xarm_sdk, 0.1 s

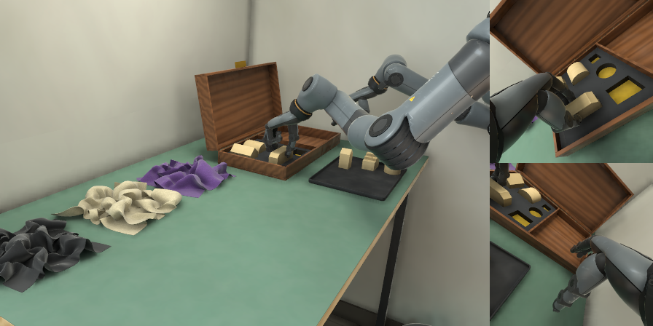R 497 -224 877, 0 0 -100, 100 0 0, 96, tips 17 -13 122, 29 106 123, 6 107 125, -18 107 121. L 607 71 838, 1 -2 -100, -100 -1 -1, 23, tips 17 -25 123, 25 -64 125, 6 -64 125, -13 -42 56. Base. Camera 73 1123 1224, 50 -80 -34, -84 -54 4
right.set_servo_cartesian([497.4, -223.6, 877.2, -180.0, 0.0, 90.0])
right.set_gripper_position(850)
right.move_thumb(16.8, -12.7, 121.9)
right.move_index(29.1, 105.9, 123.5)
right.move_middle(5.6, 107.0, 124.6)
right.move_ring(-18.0, 106.8, 121.1)
left.set_servo_cartesian([606.6, 70.8, 838.3, -179.6, -1.0, -89.3])
left.set_gripper_position(203)
left.move_thumb(16.6, -24.7, 123.4)
left.move_index(25.0, -64.0, 125.1)
left.move_middle(5.6, -64.1, 124.8)
left.move_ring(-13.5, -42.1, 56.3)
base.move(0.0, 0.0, 0.0)

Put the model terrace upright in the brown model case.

right.set_servo_cartesian([497.7, -223.6, 877.1, -180.0, 0.0, 90.0])
left.set_servo_cartesian([606.7, 70.8, 834.2, -179.6, -1.0, -89.2])
left.set_gripper_position(70)
left.move_thumb(17.7, -40.5, 119.4)
left.move_index(24.1, -55.4, 122.7)
left.move_middle(5.6, -56.6, 122.2)
left.move_ring(-13.4, -42.2, 56.2)
